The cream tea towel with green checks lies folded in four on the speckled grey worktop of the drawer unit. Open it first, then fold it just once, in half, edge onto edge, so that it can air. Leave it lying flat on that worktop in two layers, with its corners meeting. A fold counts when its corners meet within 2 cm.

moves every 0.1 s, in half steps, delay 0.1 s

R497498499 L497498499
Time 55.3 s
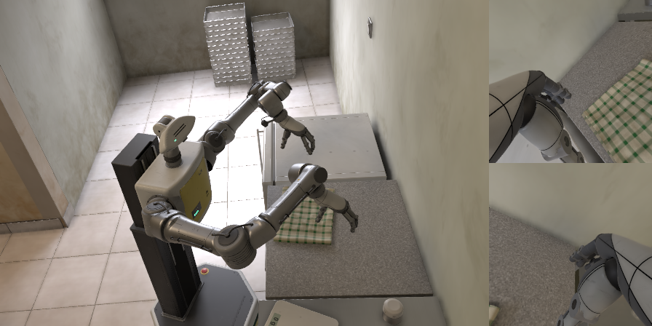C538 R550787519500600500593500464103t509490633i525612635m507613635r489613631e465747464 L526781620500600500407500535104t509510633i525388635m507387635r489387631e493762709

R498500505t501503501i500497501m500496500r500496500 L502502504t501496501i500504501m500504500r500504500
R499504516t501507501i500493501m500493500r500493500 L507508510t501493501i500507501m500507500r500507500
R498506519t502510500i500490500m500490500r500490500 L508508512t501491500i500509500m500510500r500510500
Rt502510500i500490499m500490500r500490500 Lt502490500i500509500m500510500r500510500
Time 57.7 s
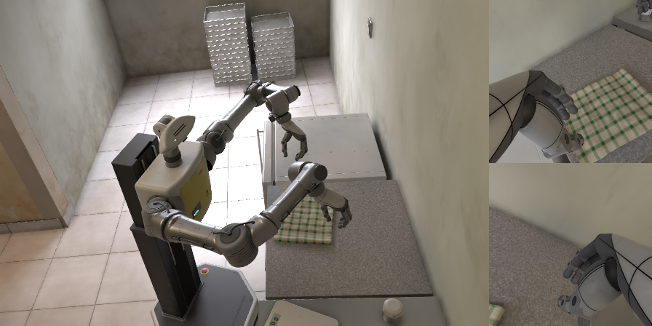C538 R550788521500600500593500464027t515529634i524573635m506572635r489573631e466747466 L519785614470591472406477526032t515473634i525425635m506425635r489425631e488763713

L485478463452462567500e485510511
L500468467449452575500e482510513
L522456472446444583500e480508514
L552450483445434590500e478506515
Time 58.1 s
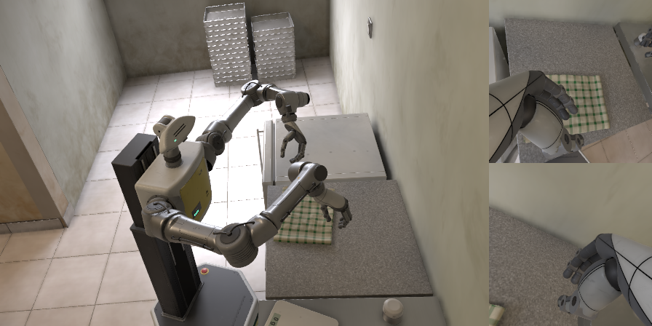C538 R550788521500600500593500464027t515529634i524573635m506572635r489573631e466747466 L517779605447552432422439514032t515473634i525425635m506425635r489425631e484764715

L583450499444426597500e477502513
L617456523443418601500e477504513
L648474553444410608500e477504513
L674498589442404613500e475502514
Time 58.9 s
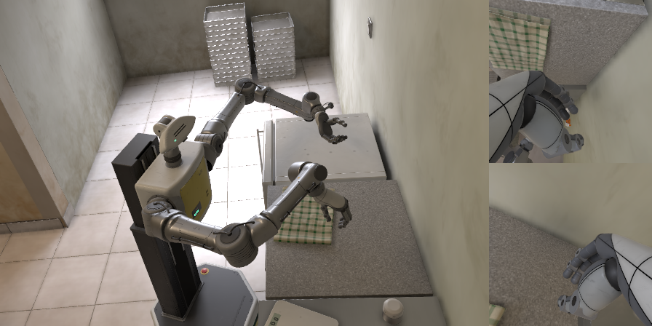C538 R550788522500600500593500464027t515529634i524573635m506572635r489573631e466747466 L581773633567469432522421558032t515474634i525425635m506425635r489425631e474763721

L548508493436448556500e522552494
L522524461445460557500e525556493
L507550457455466565500
L495570471464468574500e524540491
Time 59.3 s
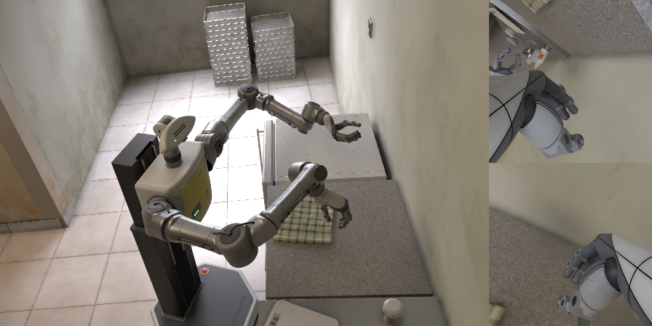C538 R550788521500600500593500464027t515529634i524573635m506572635r489573631e466747466 L592778634595487473521465591032t515474634i525425635m506425635r489425631e476771720

L488578492469470581500e518526492
L476584509473470583500e511514495
L470580531475468584500e504506498
L472566564475460584500e495494504
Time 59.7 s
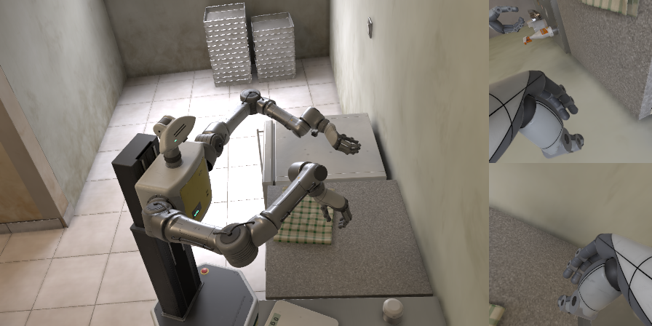C538 R550788521500600500593500464027t515529634i524573635m506572635r489573631e466747466 L590799635591540493509497600032t515474634i525425635m506425635r489425631e479778719

L469548581474456582500e488486508
Re503504503 L462534579474456576500e487486506
L455522565475460569500e489490505
L449512548479464563500e489492505
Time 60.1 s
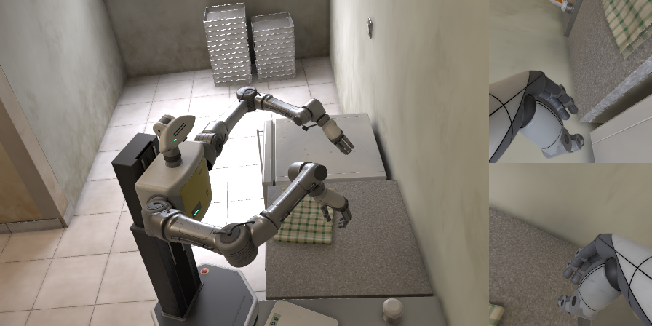C538 R549788521500600500593500464027t515529634i524573635m506572635r489573631e466747466 L582811651555584503476512596032t515474634i525425635m506425635r489425631e476775721

L450500534481472555500e493490503
L452496525484478547500e498490501
L457492518485482540500e500492500
L466492512488486530500
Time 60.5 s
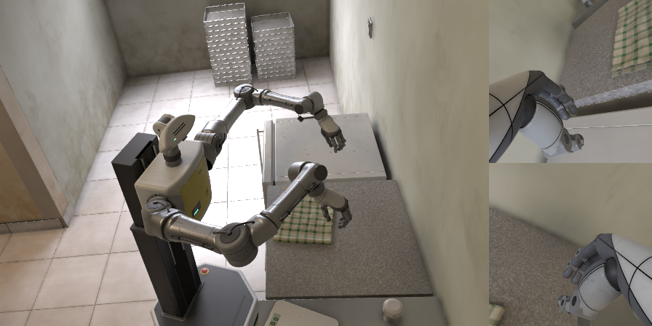C538 R549788521500600500593500464027t515529634i524573635m506572635r489573631e466747466 L570813658519598498453511587032t515474634i525425635m506425635r489425631e473772722

L475490507492490521500
L482492504495494513500
L489494501499498507500
hold
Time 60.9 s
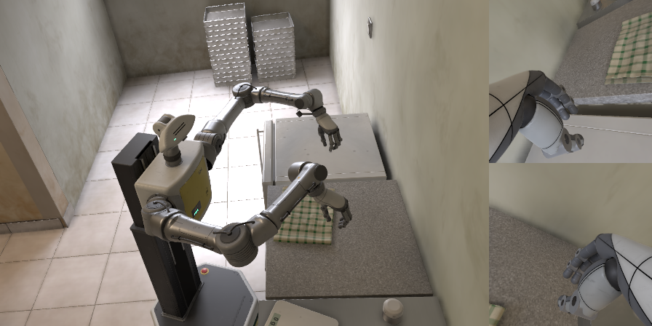C538 R550788521500600500593500464027t515529634i524573635m506572635r489573631e466747466 L565811659505600492446509584032t515474634i525425635m506425635r489425631e472770723

hold
hold
R496500502
R493504510504498500500
R491510524512496503500
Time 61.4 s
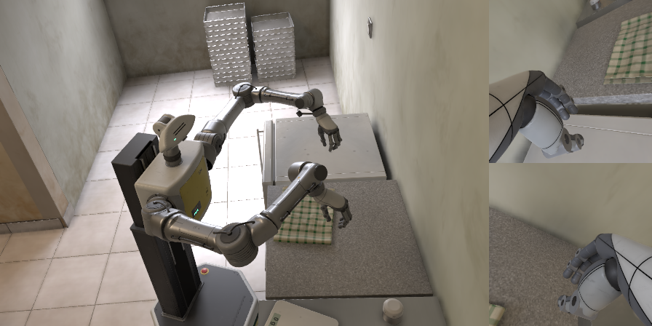C538 R549788522500600500594500465027t515529634i524573635m506572635r489573631e467747466 L565811659504600493446508584032t515474634i525425635m506425635r489425631e472770722

R489516543521496503500e509516505
R484520560529496506500e509518505
R479522578537494509500e511528506
R473522594548492513500e514538507
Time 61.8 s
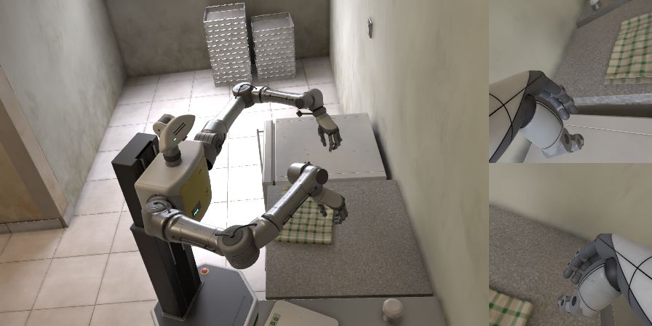C538 R547792533496598517594510468027t515529634i524573635m506572635r489573631e468750466 L565811659504600493446508584032t515474634i525425635m506425635r489425631e472770722

R466516608556494516500e513544505
R460506618565498521500e513550505
R454490625574500525500e514558507
R453472626581504533500e516566510
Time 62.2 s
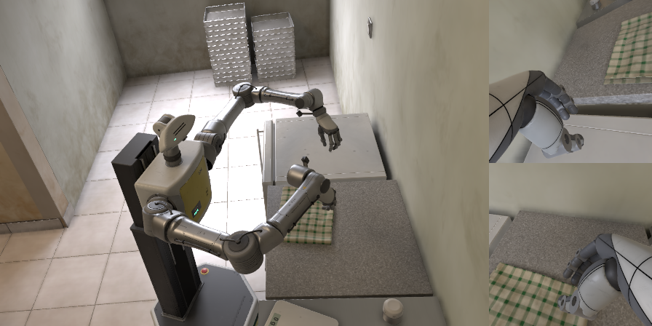C538 R539794559483582555592533480027t515529634i524573635m506573635r489573631e470757467 L565811659504600493446508584032t515474634i525425635m506425635r489425631e472770722

R457452621587510539500e514570511
R465434609593514547500e510574511
R478416590597518556500e509584515
R498402563600524568500e505590515
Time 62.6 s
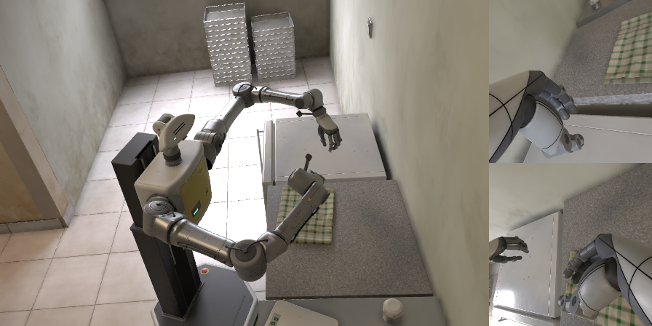C538 R531781585472526592576564505027t515529634i524573635m506573635r489573631e473770469 L565812659504600493446508584032t515474634i525425635m506425635r489425631e472769722

R523400536602528578500e501592517
R548412504600532588500e499596521
R577436475597534596500e496596524
R601472451598534607500e491600528
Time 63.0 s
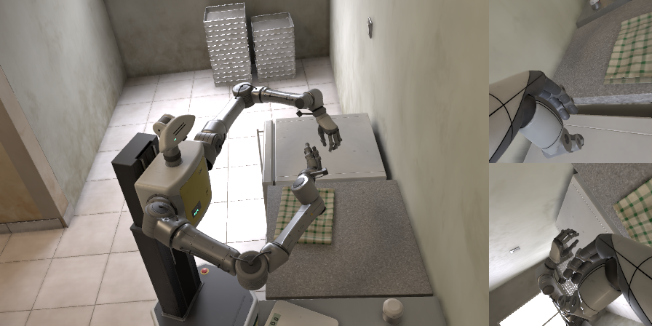C538 R540758591501449586537580547027t515529634i524573635m506573635r489573631e474787473 L565811659504600493446508584032t515474634i525425635m506425635r489425631e472770722

R616520433593534615500e487604533
R618574426589532624500e481604535
R609624430583532627500e477598537
R581644442566534613500e477586535
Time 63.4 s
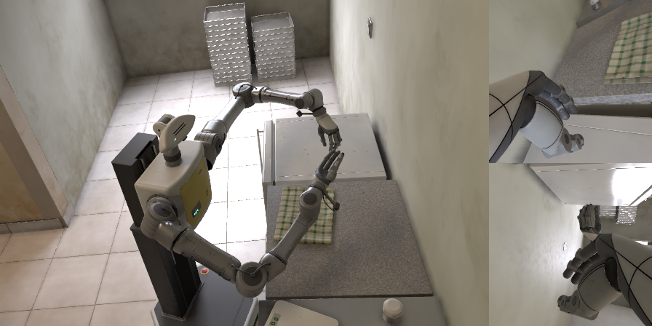C538 R567766575571439536495547588027t515529634i524573635m506573635r489573631e471806478 L565811659504600493446508584032t515474634i525425635m506425635r489425631e472770722

R543622460530534583500e483562530
R511580482496526557500e497530526
R503550516488518559500e524488537
R507534554502516581500e557442557
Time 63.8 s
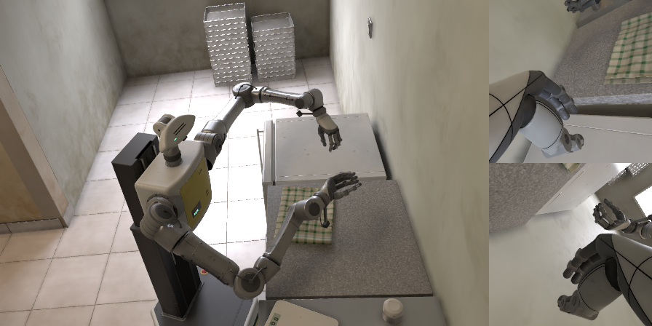C538 R577791567598484510495528596027t515529634i524573635m506573635r489573631e468819483 L565811659504600493446508584032t515474634i525425635m506425635r489425631e472770722

R510530584519520597500e577404575
R508530593524524599500e575386582
R500526590525526592500e565378582
R489518580524528586500e550380578
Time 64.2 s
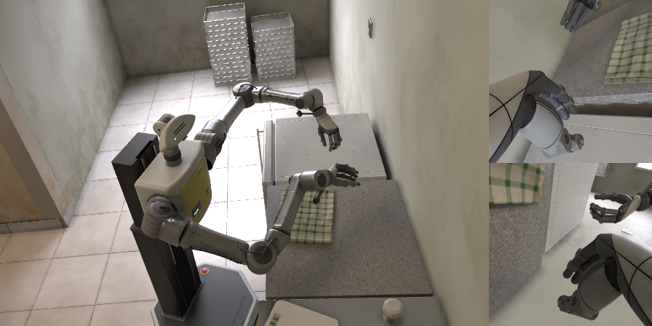C538 R579801585588548499495512599027t515529634i524573635m506573635r489573631e481803497 L565812660504600493446508584032t515474634i525425635m506425635r489425631e472769722

R477506570521532578500e536388578
R469498561515534570500e525398579
R466502551512528563500e514420573
R463512539509518553500e508444560
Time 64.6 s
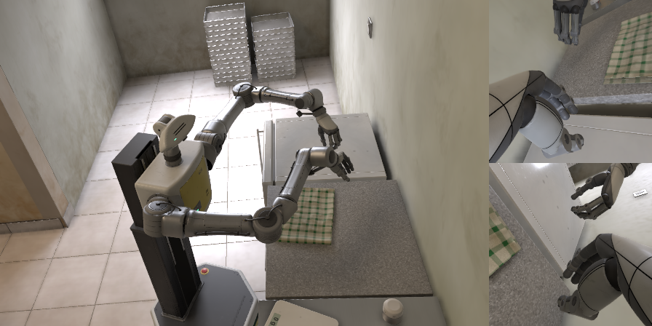C538 R573805599548587491516501599027t515529634i524573635m506573635r489573631e489779513 L565811659504600493446508584032t515474634i525425635m506425635r489425631e472769722

R462520528508508545500e502466547
R464520521508502536500e502482537
R467514520510500531500e501486535 Le502504499
R469510519508500527500e499486531
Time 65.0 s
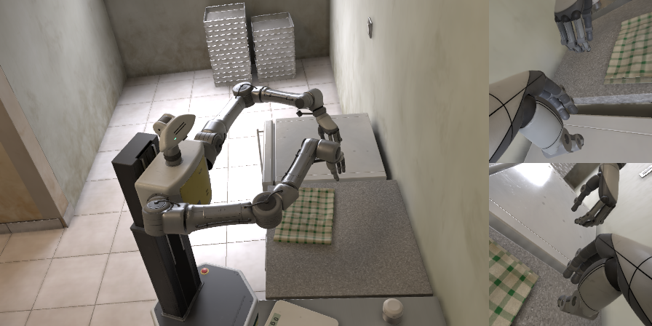C538 R565810605518598495521501598027t515529634i524573635m506573635r489573631e490771522 L565811659504600493446508584032t515474634i525425635m506425635r489425631e472769722

R473504517506500522500e499490531 Le502502499
R478502515506500517500e499494527
R482502508504500514500e499498521 Le502510499
R488498503503500507500e501498517
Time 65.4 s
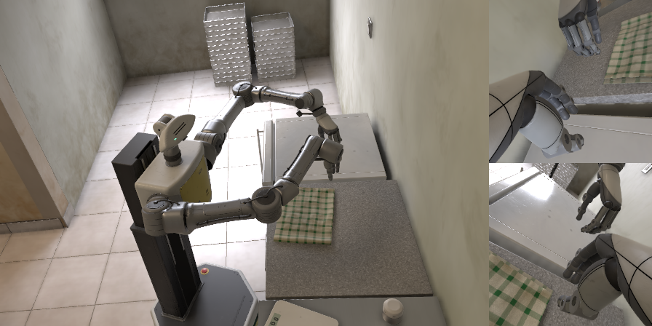C538 R560811609502600499521500598027t515529634i524573635m506573635r489573631e490768526 L565811660504600493446508584032t515474634i525425635m506425635r489425631e472768722

Re501498513
hold
R497498499500500500500
hold
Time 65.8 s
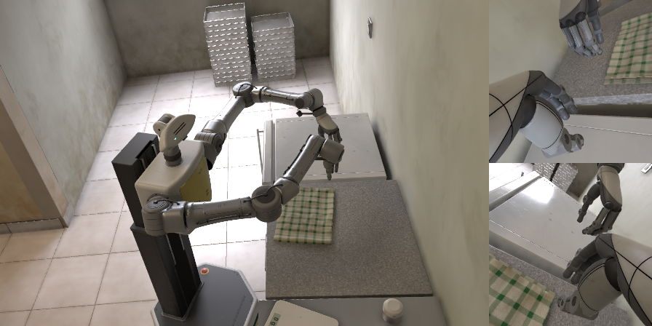C538 R559811610500600500521500598027t515529634i524573635m506573635r489573631e490767527 L565811659504600493446508584032t515474634i525425635m506425635r489425631e472769722

hold
R494512496
R492536493
R491554491
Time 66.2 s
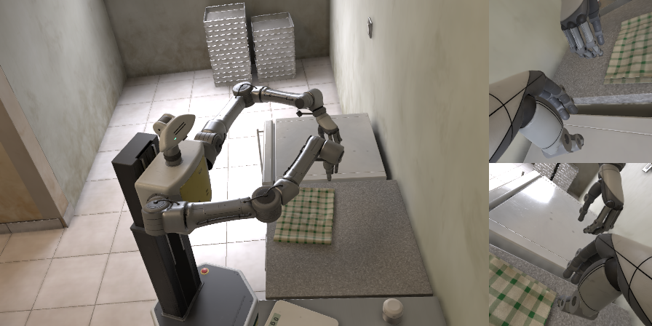C538 R558813610500600500521500598027t515529634i524573635m506573635r489573631e490768527 L565811659504600493446508584032t515474634i525425635m506425635r489425631e472769722

R491558491500502500500
R491558491
R490556492
R493548494
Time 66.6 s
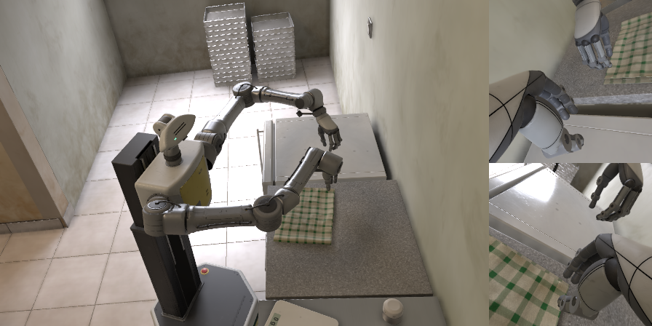C538 R557826608500600500522500598027t515529634i524573635m506573635r489573631e490776524 L565811659504600493446508584032t515474634i525425635m506425635r489425631e472769722

R494534496
R495520498
R497514499
R497508499
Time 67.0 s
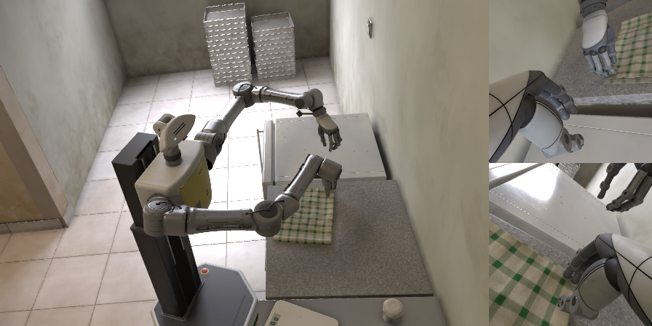C538 R557833608500600500522500598027t515529634i524573635m506573635r489573631e489781523 L565811659504600493446508584032t515474634i525425635m506425635r489425631e472769722

hold
hold
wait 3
R495496498
hold
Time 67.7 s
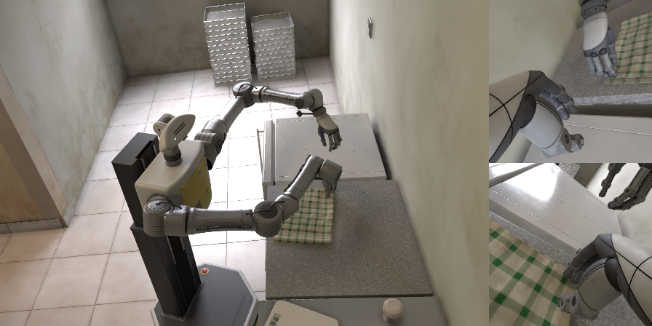C538 R557834608500600500522500598027t515529634i524573635m506573635r489573631e489782523 L565811659504600493446508584032t515474634i525425635m506425635r489425631e472769722

hold
hold
R497502499
R497504499
hold
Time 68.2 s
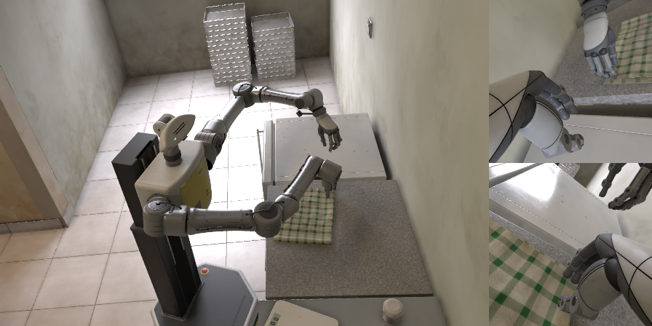C538 R557835608500600500522500598027t515529634i524573635m506573635r489573631e489782523 L565811659504600493446508584032t515474634i525425635m506425635r489425631e472769722

hold
hold
R497502497
R497504497
hold
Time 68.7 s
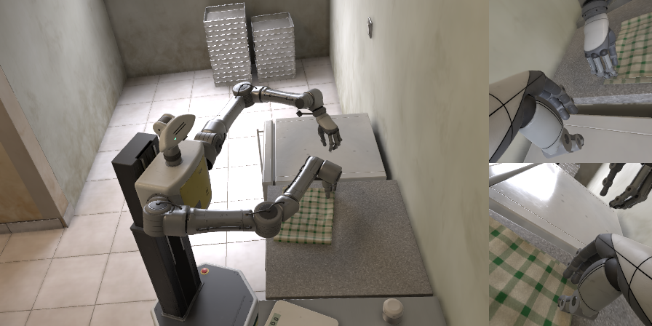C538 R557835607500600500522500598027t515529634i524573635m506573635r489573631e489783523 L565811659504600493446508584032t515474634i525425635m506425635r489425631e472769722

R496500500
hold
hold
R497502499
R497504499
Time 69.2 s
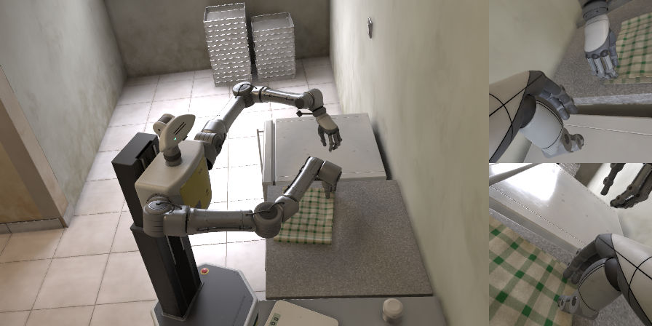C538 R557836608500600500522500598027t515529634i524573635m506572635r489573631e489783523 L565811659504600493446508584032t515474634i525425635m506425635r489425631e472769722

hold
R497502497m500501501
Ri501500501
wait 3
R497504499t500500501m500502501
hold
Ri500501500
hold
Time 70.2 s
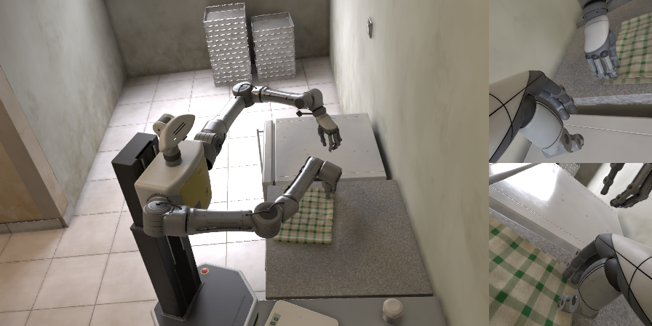C538 R557836608500600500522500598027t515529635i525572636m506572635r489573631e489783523 L565811659504600493446508584032t515474634i525425635m506425635r489425631e472769722

hold
Rt501505500i500495500m500497500r500496500
Rt501507500m500495500r500495500
R497504497i500494500m500495500r500495500
Rt501508499i500494499m500495500r500495500
Rt501508499i500494500m500495500r500495500
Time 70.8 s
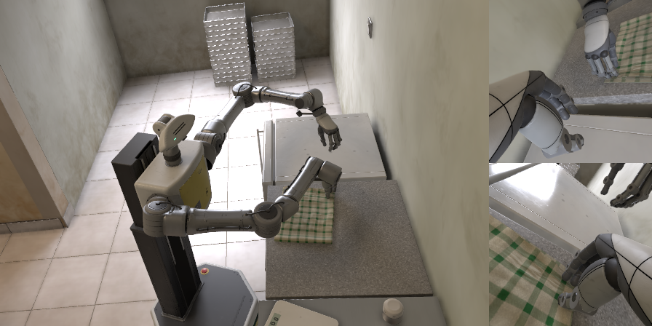C538 R557836608500600500522500598019t515533635i525568636m507568635r489569631e489783523 L565811659504600493446508584032t515474634i525425635m506425635r489425631e472769722

Ri500494500m500495500r500495500
Rt501507500i500494500m500495500r500495500
Rt501506500i500493500m500495500r500495500
Rt501507499i500492499m500495500r500495500
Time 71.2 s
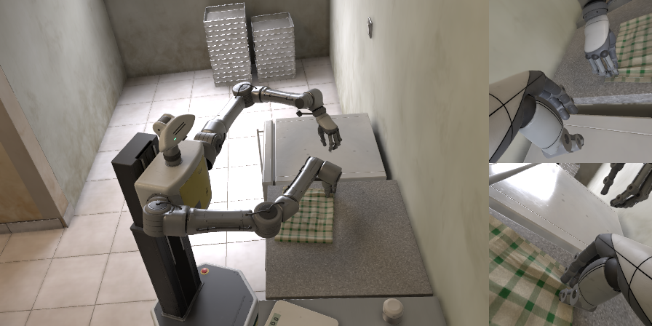C538 R557836608500600500522500598008t516538635i525562636m507563635r489562632e489783523 L565811659504600493446508584032t515474634i525425635m506425635r489425631e472769722

Rt501503499i500491499m500494500r500495500
Ri499496499m500494500r500494500
R497506497i499498499m500494500r500494500
Rt501507498i499497499m500499499
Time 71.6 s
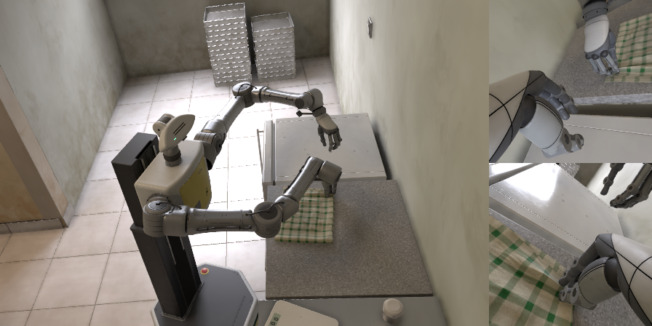C538 R557836608500600500522500598002t516537636i525555636m507557636r489555632e489783523 L565811659504600493446508584032t515474634i525425635m506425635r489425631e472769722

Rt502519495i498491497m499496498
Rt504530489i497485494m499493496
Rt505537484i495481492m499490495
Rt505535484
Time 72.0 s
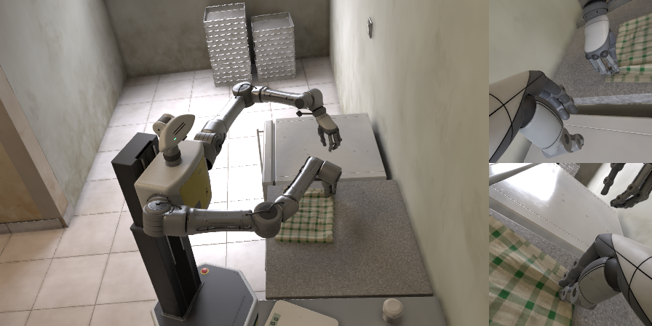C538 R557836608500600500522500598000t517539635i526553635m506556636r489552632e489783523 L565811659504600493446508584032t515474634i525425635m506425635r489425631e472769722

Rt504535484
Rt504535484
Rt504535484
Rt504535484
Rt504535484
Rt504535484
Rt504535484
Rt504535484
Rt504535484
Rt504535484
Rt504535484
Rt504535484
Rt504535484
Rt504535484
Rt504535484
R497502497t504535484
R497496497t504535484
R498488496t504535484
R497478499t504535484
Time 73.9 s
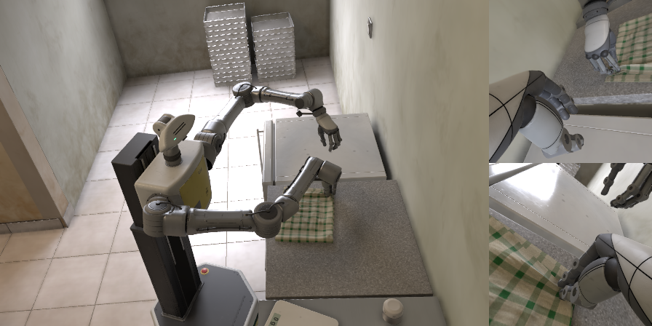C538 R557836608500600500522500598000t517540635i526552635m506556636r489551632e489783523 L565811659504600493446508584032t515474634i525425635m506425635r489425631e472769722

R496468500t504534485e503476505
R496464500t504534485
R497470497t504534485m500492496
Rt504533484
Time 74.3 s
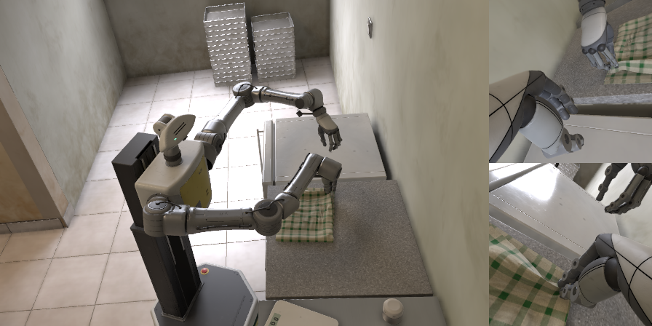C538 R557830608500600500522500598000t517542635i527553635m506554635r489551632e489779523 L565811659504600493446508584032t515474634i525425635m506425635r489425631e472769722

Rt504534484m499491495
Rt504534484
Rt504534484
Rt504533484
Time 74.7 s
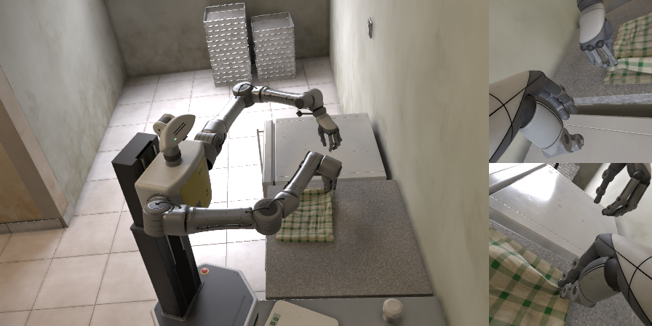C538 R557829607500600500522500598000t517542635i527553635m505553635r489551632e490778522 L565811659504600493446508584032t515474634i525425635m506425635r489425631e472769722

Rt504533484
Rt504533484
R494494496500504500500t504533484 L496498495500502500500
R486488493500508500500t504533484 L495500494500506500500
R476480487500512500500t504533484 L494502487502510499500
R469474481500516500500t504533484 L494504483502512499500
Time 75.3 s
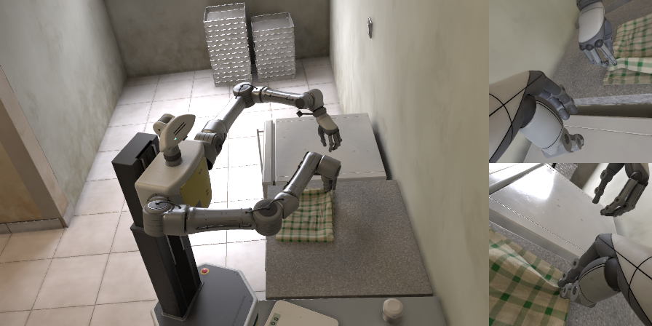C538 R556828607500600500524500597000t517543635i527553635m505553634r489551632e489778520 L565812659504600493448508585032t515474634i525425635m506425635r489425631e473770722

R461468478500522500500t504533484 L494504477502516499500
R452462474500526500500t504533484 L493508470503522501500
R444464469500530500500t504533484 L492508464503526501500
R438468467501534502500t504533484 L492508455503528501500
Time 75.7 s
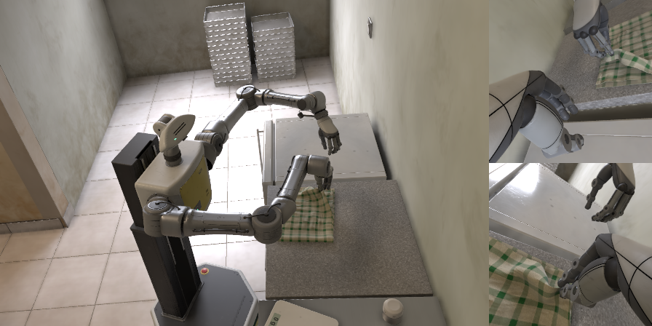C538 R548822603500600499539500592000t517543635i527553635m505553634r489551632e488774507 L564813654503600494458507591032t515474634i525425635m506425635r489425631e477774720

R434476467501536502500t504533484 L491506447504530500500
R433482465501534502500t504533484 L489506439504532500500
R432494463501534502500t504533484 L488506431504532500500
R431502461501534502500t504533484 L487506424504532500500
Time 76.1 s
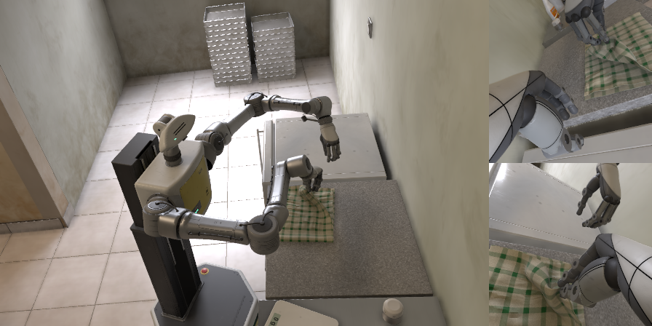C538 R535816596500600500561500579000t517543635i527553635m505553634r489551632e485771493 L563815644502600496479504598032t515474634i525425635m506425635r489425631e486781715

R432510463500534500500t504533484 L484508419504532500500
R435514464498532501500t504533484 L485512416503532501500
R441516468499530503500t504533484 L486516418503530501500
R449518471499526503500t504533484 L486516423500524500500
